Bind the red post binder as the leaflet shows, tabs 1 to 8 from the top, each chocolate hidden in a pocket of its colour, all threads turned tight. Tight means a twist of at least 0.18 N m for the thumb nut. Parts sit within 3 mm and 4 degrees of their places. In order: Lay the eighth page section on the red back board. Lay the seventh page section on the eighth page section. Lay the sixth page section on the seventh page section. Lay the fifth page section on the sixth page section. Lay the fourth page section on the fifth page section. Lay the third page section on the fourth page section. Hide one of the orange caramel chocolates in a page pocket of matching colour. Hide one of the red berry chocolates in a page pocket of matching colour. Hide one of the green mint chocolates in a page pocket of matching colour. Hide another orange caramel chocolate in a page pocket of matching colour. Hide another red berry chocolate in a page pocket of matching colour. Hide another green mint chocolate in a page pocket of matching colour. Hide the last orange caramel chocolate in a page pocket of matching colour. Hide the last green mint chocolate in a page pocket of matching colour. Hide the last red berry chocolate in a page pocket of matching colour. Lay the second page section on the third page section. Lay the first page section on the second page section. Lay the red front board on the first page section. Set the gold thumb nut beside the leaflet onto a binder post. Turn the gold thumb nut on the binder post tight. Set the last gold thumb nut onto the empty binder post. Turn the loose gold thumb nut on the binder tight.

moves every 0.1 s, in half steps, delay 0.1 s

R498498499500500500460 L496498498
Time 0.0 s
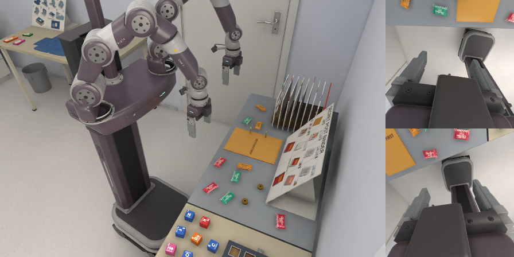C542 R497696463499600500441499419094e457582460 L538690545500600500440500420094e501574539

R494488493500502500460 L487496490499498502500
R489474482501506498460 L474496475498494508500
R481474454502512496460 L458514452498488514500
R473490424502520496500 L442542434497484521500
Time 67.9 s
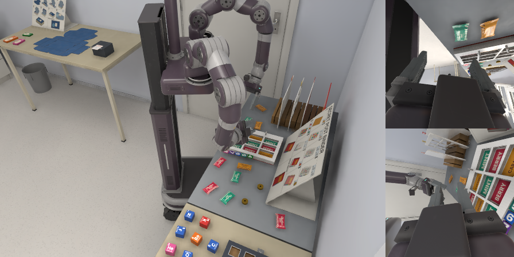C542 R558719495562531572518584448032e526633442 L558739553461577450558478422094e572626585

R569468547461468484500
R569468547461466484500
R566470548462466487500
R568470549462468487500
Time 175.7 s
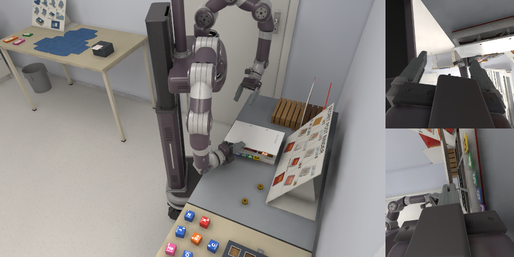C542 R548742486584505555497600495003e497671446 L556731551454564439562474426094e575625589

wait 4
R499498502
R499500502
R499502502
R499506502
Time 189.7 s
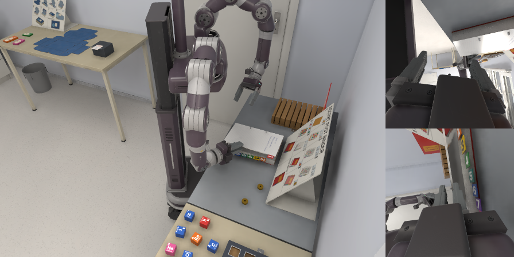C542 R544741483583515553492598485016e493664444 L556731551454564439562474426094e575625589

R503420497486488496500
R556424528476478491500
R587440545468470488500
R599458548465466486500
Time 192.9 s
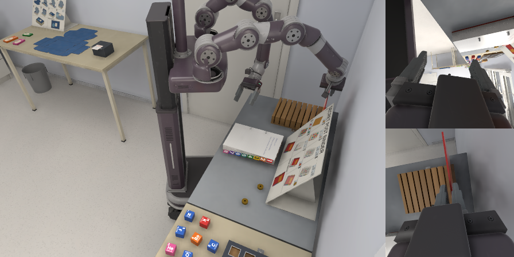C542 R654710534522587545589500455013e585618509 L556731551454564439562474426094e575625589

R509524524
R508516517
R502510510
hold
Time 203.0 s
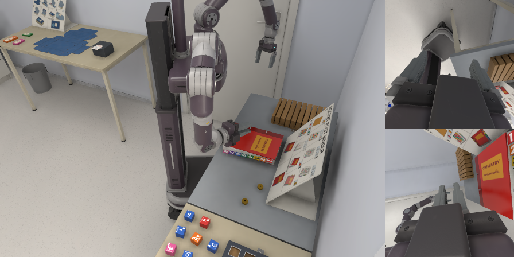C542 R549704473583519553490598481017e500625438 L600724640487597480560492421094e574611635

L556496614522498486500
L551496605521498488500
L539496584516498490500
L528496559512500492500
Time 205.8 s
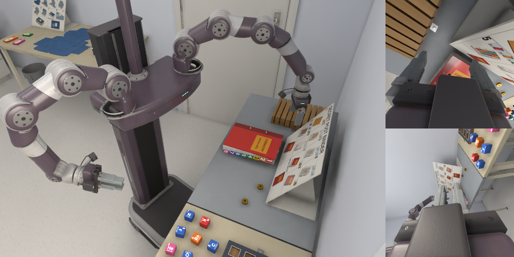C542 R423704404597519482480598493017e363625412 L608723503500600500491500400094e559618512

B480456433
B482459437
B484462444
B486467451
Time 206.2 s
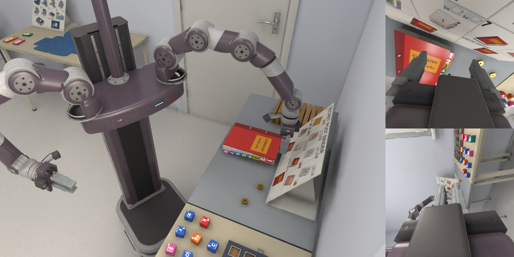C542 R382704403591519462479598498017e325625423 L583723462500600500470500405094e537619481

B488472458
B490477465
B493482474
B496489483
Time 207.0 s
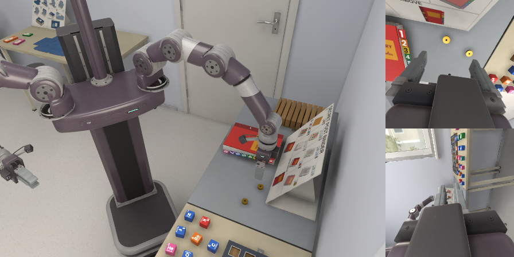C542 R350704409583519448479598501017e297625438 L558723433500600500454500411094e516619459

hold
hold
L499490502500500500460
L501492503500500500460
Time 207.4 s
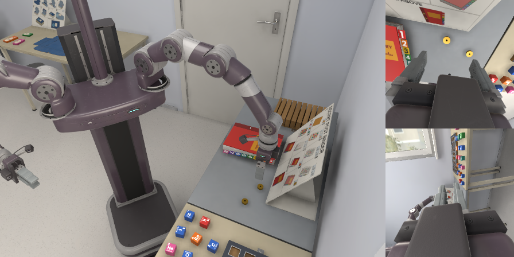C542 R350704409583519448479598501017e297625438 L558724433500600500455500411094e516619459

L500530504500500500460
L501574507500500500481
L501592507
L502588505
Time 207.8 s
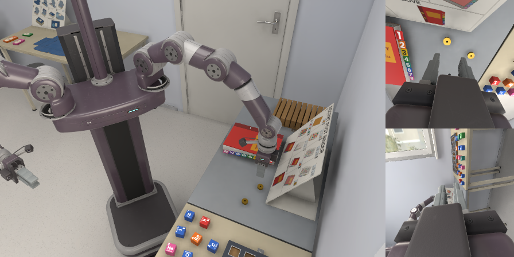C542 R350704409583519448479598501017e297625438 L558730434500600500455500411042e517624459

L501570503
L499546502
L499522502
hold
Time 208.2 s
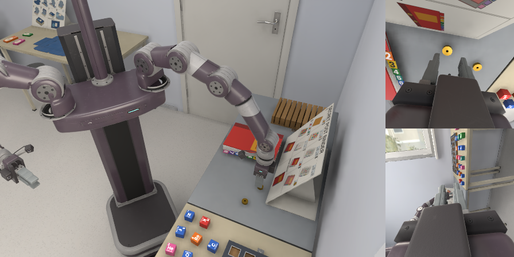C542 R350704409583519448479598501017e297625438 L558746434499600500455500411042e518639459

hold
L503508503500490500500
L506520507500482500500
L506530507498480499500
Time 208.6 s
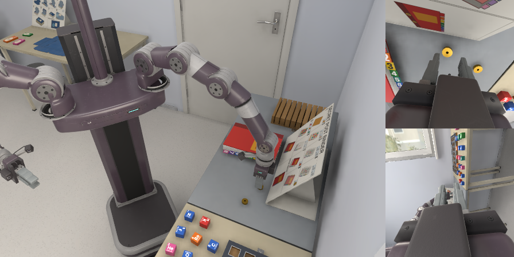C542 R350704409583519448479598501017e297625438 L559748434500600500457500410042e518640459

L506536507498482499500
L505532504
L501524503501498498500
L500512500
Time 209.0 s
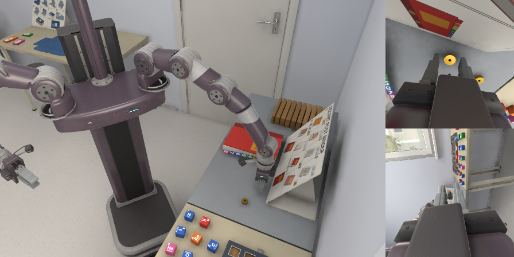C542 R350704409583519448479598501017e297625438 L560755435500600500468500405042e518648460

hold
hold
hold
L499498502500500500474
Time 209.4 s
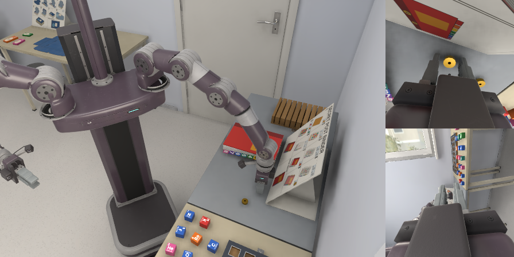C542 R350704409583519448479598501017e297625438 L560757435501600500468500405042e518650460

hold
hold
hold
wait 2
L500472504500498500500
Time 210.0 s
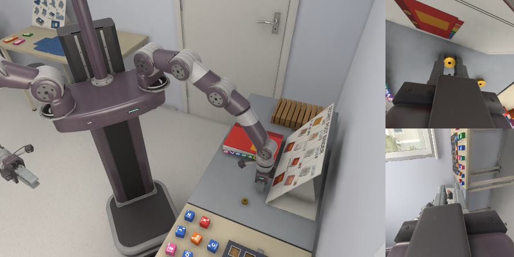C542 R350704409583519448479598501017e297625438 L560757435500600500468500405025e518650460

L503448512500490500500
L511446549499466502500
L519458588499438502500
L525470608500424500500
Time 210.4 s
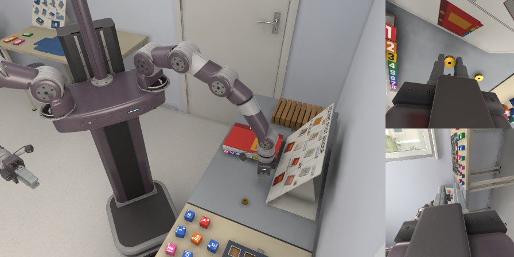C542 R350704408583519448479598501017e297625438 L562747442500600500487500401025e520640462

L526480615502420501500
L527484618502418501500
L528484616502418501500
L526486615500418500500
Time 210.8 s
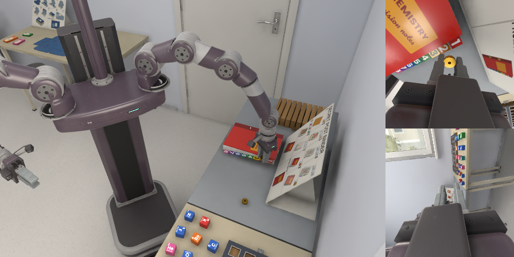C542 R350704409583519448479598501017e297625438 L568743467500600500546500411025e525632477

L526488615500418500500
L527490614502420501500
L527490614502420501500
L528492612503422499500
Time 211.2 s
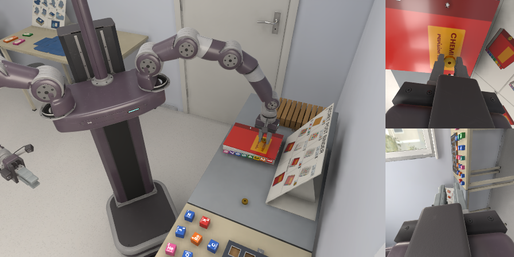C542 R350704409583519448479598501017e297625438 L573741492500600499589500454025e528631493

L525494604503426499500
L517504578500444500500
L510514551500464500500
L506512525503482499500
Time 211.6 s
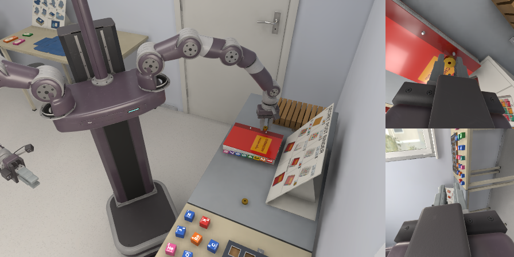C542 R350704409583519448479598501017e297625438 L578741512500600499600500501025e529634506

hold
hold
hold
hold
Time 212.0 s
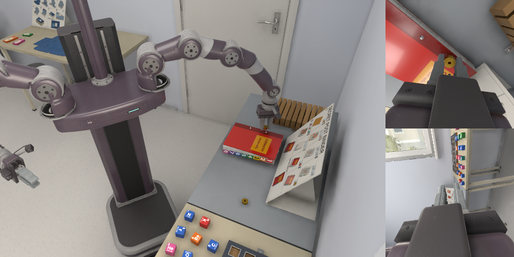C542 R350704409583519448479598501017e297625438 L579742514500600500600500506025e529637508

hold
L506506492
L510514483
L507510485
hold
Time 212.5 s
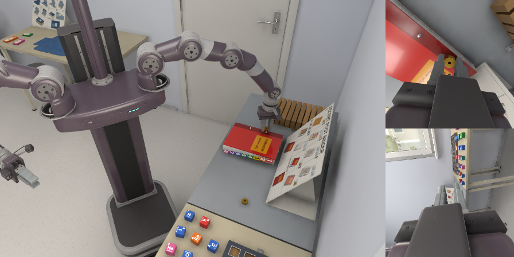C542 R350704409583519448479598501017e297625438 L580743513500600500600500506025e530639506

L500498500
hold
hold
hold
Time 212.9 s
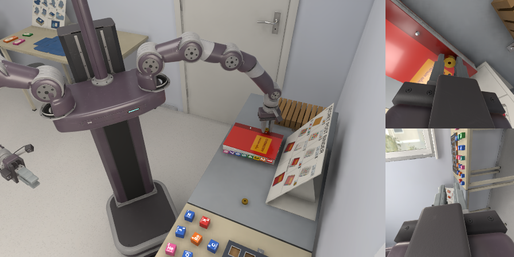C542 R350704409583519448479598501017e297625438 L580744511500600500600500506025e530640506

L500500500
L500504500
L500508500
hold
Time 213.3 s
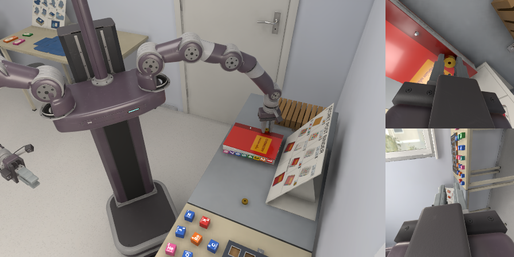C542 R350704409583519448479598501017e297625438 L580745511500600500600500506025e530641506

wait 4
L498500499
hold
hold
L498500499498548499500
L498500499498596499500
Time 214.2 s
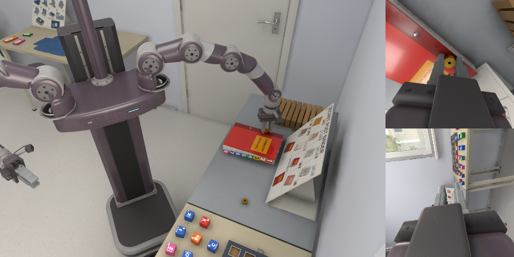C542 R350704409583519448479598501017e297625438 L580746511500600500600500500025e530641506

L498500499500612500500
L498500499501612498500
L498500499501612498500
L498500499500614500500
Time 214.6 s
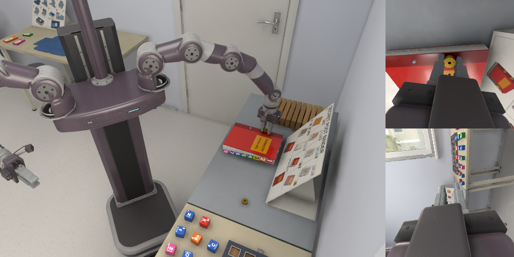C542 R350704409583519448479598501017e297625438 L580746512500600500566500425025e530641506

L498500499500614500500
L498500499501614498500
L499500497500612500500
L499500497500612500500
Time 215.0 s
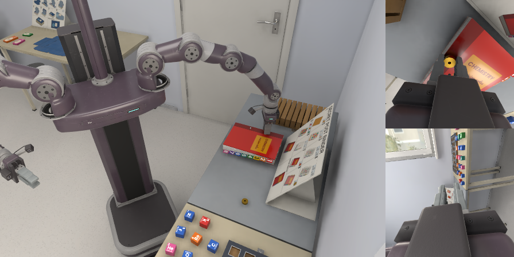C542 R350704409583519448479598501017e297625438 L580746512501600500486500401025e530641506

L499500497500614500500
L499500497501612498500
L499500497501612498500
L499500497500612500500
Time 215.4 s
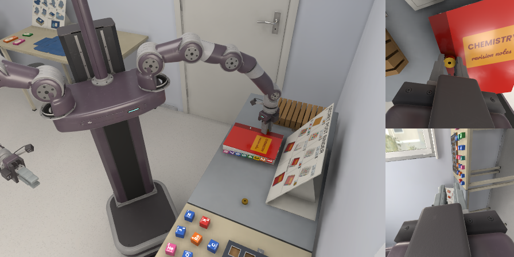C542 R350704409583519448479598501017e297625438 L580746512500600500415500447025e530641506

L499500497501614498500
L499500497501614498500
L499500497501614498500
L499500497501614498500
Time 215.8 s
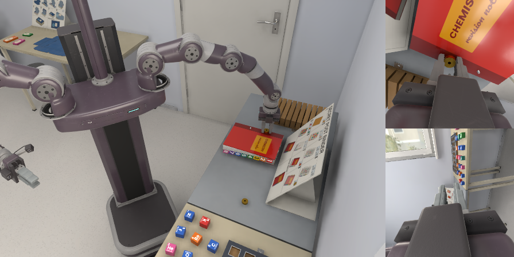C542 R350704409583519448479598501017e297625438 L580746512500600500405500530025e530641506

L499500497500612500500
L497500497500604500500
L496500498500564500500
L496500498500522500500
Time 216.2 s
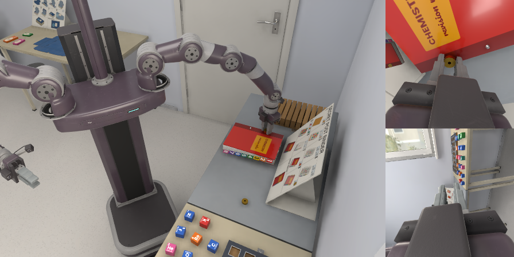C542 R350704409583519448479598501017e297625438 L580746512500600500449500586025e530642506

L496500498500504500500
hold
L498498499500500500500
hold
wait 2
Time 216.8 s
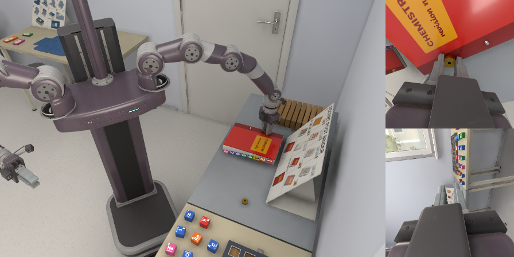C542 R350704409583519448479598501017e297625438 L580746512500600500459500591025e530641506

L498498499500500500500
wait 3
L498498499500492500511
L498500499500450500500
L498500499500408500500
L500498500500390500500
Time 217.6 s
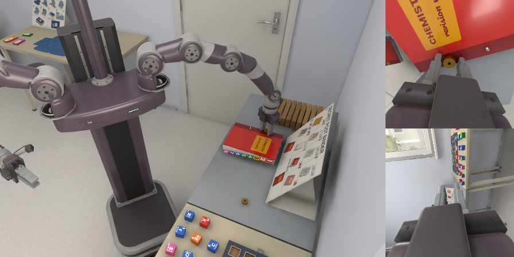C542 R350704409583519448479598501017e297625438 L580746511500600500436500577036e530641506

L501498498500388500500
L501498498500386500500
L498498499499388502500
L497498501497386501500
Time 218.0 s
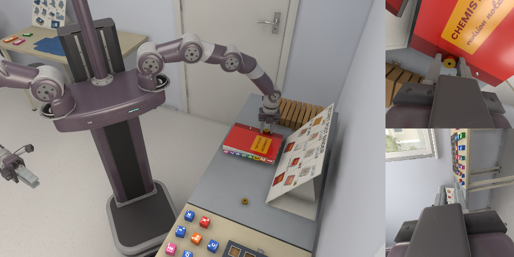C542 R350704409583519448479598501017e297625438 L580746511500600500400500502036e530641506

L500498500500388500500
L500498500500388500500
L500500500500386500500
L500498500500388500500
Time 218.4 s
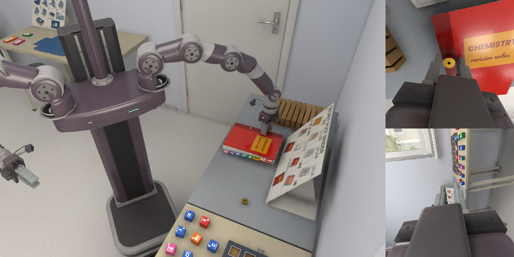C542 R350704409583519448479598501017e297625438 L580746511500600500426500433036e530641506

L498498499499388502500
L498498499499386502500
L500498500500386500500
L500498500500388500500
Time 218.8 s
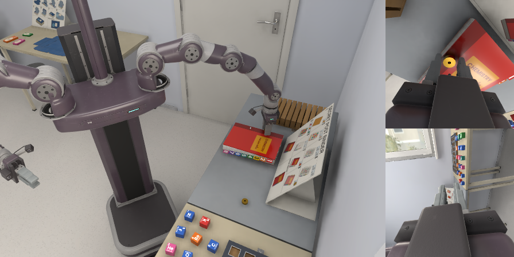C542 R350704409583519448479598501017e297625438 L580746511500600500503500400036e530641506

L500498500500386500500
L500498500500388500500
L500498500500386500500
L498498499500386500500
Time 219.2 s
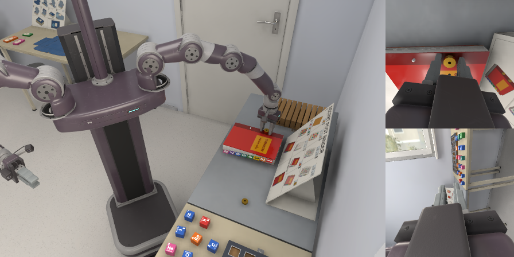C542 R350704409583519448479598501017e297625438 L580746511500600500584500446036e530641506

L498498499500388500500
L500498500498388499500
L500500500498386499500
L500500500500388500500
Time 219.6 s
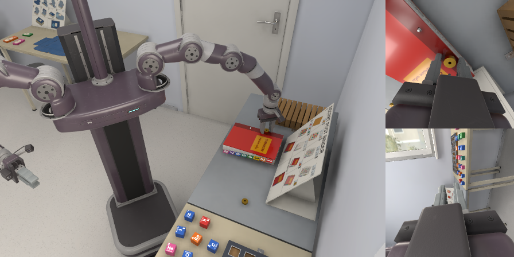C542 R350704409583519448479598501017e297625438 L580746511500600500596500529036e530641506

L500498500500388500500
L500498500500388500500
L498498499499394502500
L498498499500436500500
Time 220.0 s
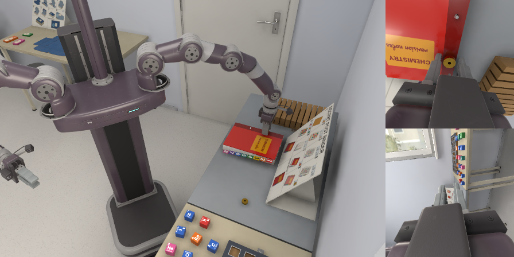C542 R350704409583519448479598501017e297625438 L580746512500600500541500591036e530641506

L500498500500478500500
hold
hold
L500498500501548498481
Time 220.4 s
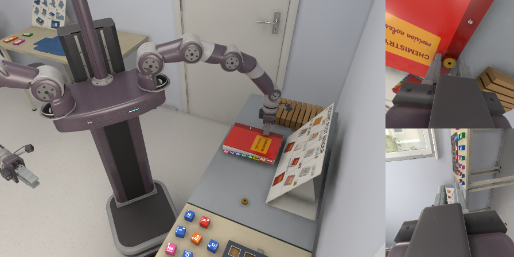C542 R350704409583519448479598501017e297625438 L580746511500600500522500597036e530641506

L500498500501596498500
L498498499500614500500
L498500499500614500500
L498500499501614498500
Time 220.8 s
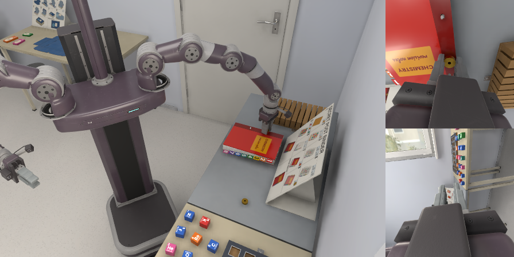C542 R350704409583519448479598501017e297625438 L580746512500600500579500561025e530641506

L498500499501612498500
L498500499500612500490
L498500499502614501500
L498500499501612498500
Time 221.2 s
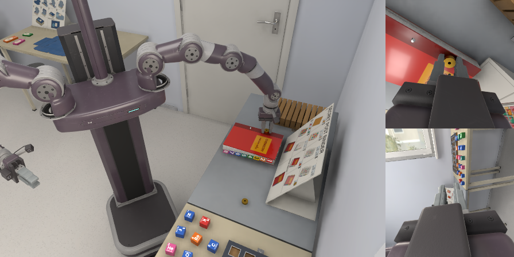C542 R350704409583519448479598501017e297625438 L580746512500600500598500479025e530641506

L498500499500612500500
L498500499500612500500
L498500499500614500500
L498500499500612500500
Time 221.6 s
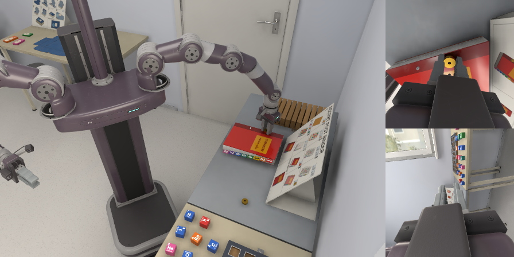C542 R350704409583519448479598501017e297625438 L580746512500600500548500412025e530641506

L498500499501614498500
L498500499501614498500
L498500499500614500500
L498500499500614500500
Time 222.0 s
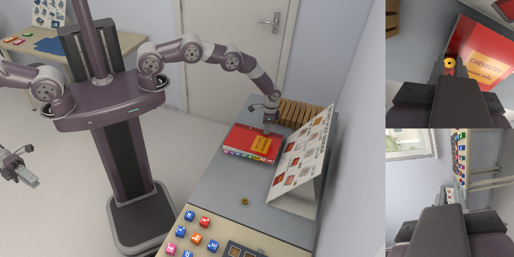C542 R350704409583519448479598501017e297625438 L580746511500600500464500407025e530641506

L498500499500614500500
L498500499501612498500
L498500499501614498500
L498500499503612499500
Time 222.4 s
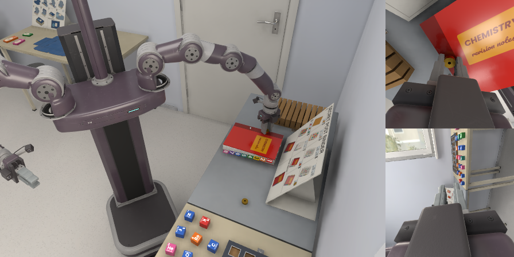C542 R350704409583519448479598501017e297625438 L580746511500600499406500467025e530641506

L498500499503614499500
L498500499500614500500
L498500499500612500500
L498500499500610500500
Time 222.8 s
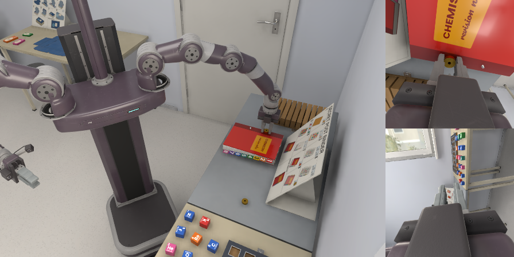C542 R350704409583519448479598501017e297625438 L580746511500600500414500551025e530641506

L498500499500606500500
L498500499500566500500
hold
hold
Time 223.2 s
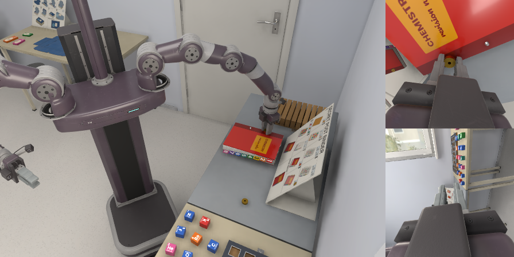C542 R350704409583519448479598501017e297625438 L580746511500600500459500591025e530641506

hold
L498500499500452500511
L498500499500404500500
L500498500500386500500
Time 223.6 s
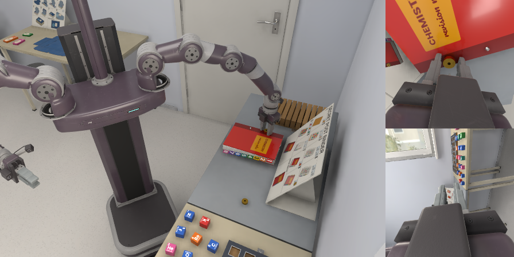C542 R350704409583519448479598501017e297625438 L580746511500600500437500578036e530641506

L502496501500388500500
L502498501500388500500
L500498500500388500500
L498498499500386500500
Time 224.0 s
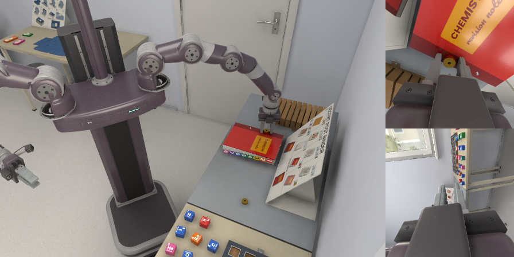C542 R350704409583519448479598501017e297625438 L580746512500600500400500503036e530642506

L498498499500386500500
L501498498500388500500
L501498498500386500500
L500498500499388502500
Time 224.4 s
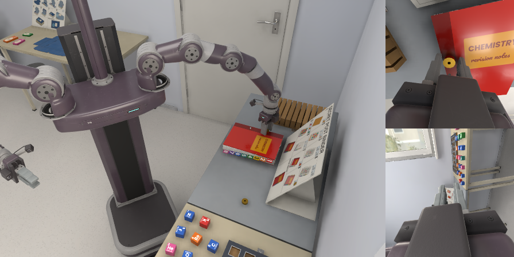C542 R350704409583519448479598501017e297625438 L580746511500600500433500426036e530641506

L500498500499386502500
L498500499500388500500
L498500499500388500500
L498498499500386500500
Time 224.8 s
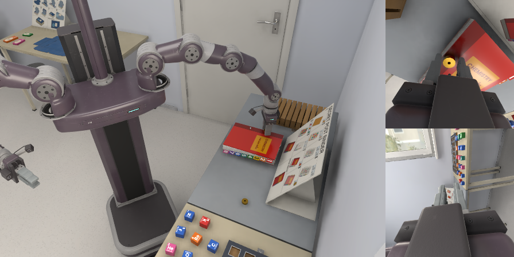C542 R350704409583519448479598501017e297625438 L580746511500600500502500400036e530641506

L500498500500386500500
L500500500500388500500
L499500502498386499500
L498498499498386499500
